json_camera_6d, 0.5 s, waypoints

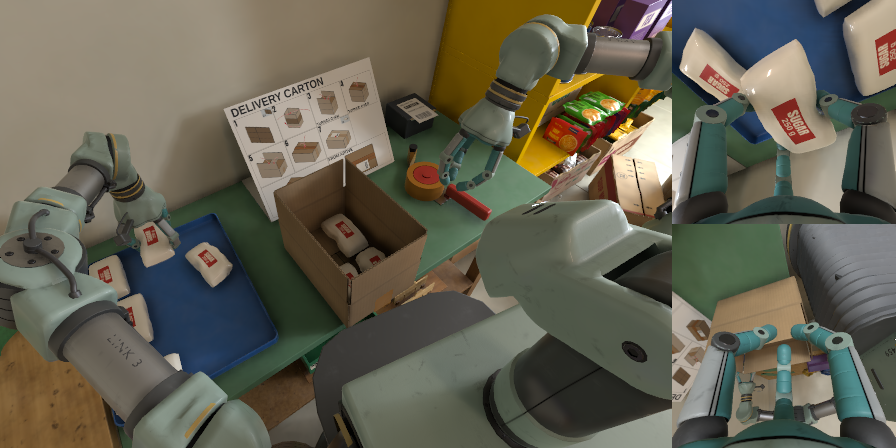R 223 -86 675, -33 76 56, -14 55 -83, 20, tips 0 -18 146, 16 9 147, -15 9 147. L -393 32 800, 2 63 78, -85 42 -32, 60, tips 0 43 147, 29 -18 146, -31 -19 147. Base. Camera 733, -2 -63 -78
{"right": {"position": [0.223, -0.086, 0.675], "rotation": [0.934, 0.349, 0.077, -0.136, 0.546, -0.826], "gripper": 0.020, "thumb": [0.000, -0.018, 0.146], "index": [0.016, 0.009, 0.147], "middle": [-0.015, 0.009, 0.147]}, "left": {"position": [-0.393, 0.032, 0.800], "rotation": [0.526, 0.658, -0.539, -0.851, 0.418, -0.319], "gripper": 0.060, "thumb": [0.000, 0.043, 0.147], "index": [0.029, -0.018, 0.146], "middle": [-0.031, -0.019, 0.147]}, "base": [0.000, 0.000, 0.000]}

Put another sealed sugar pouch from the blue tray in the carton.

{"right": {"position": [0.223, -0.086, 0.675], "rotation": [0.934, 0.349, 0.077, -0.137, 0.547, -0.826], "gripper": 0.020, "thumb": [0.000, -0.018, 0.146], "index": [0.015, 0.009, 0.147], "middle": [-0.015, 0.009, 0.147]}, "left": {"position": [-0.291, -0.031, 0.717], "rotation": [0.541, 0.667, -0.512, -0.839, 0.381, -0.389], "gripper": 0.048, "thumb": [0.000, 0.040, 0.147], "index": [0.029, -0.016, 0.146], "middle": [-0.030, -0.017, 0.146]}, "base": [0.000, 0.000, 0.000]}
